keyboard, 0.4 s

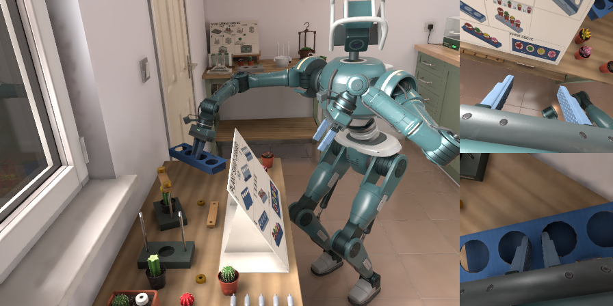R -179 628 1370, -34 89 -31, -68 -1 73, 19. L 259 470 1081, -50 87 2, 4 0 100, 75. Base. Camera 1475, -2 41 91, 100 6 0

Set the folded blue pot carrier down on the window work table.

R> a6 f50 s3 x6 L> d1 s1
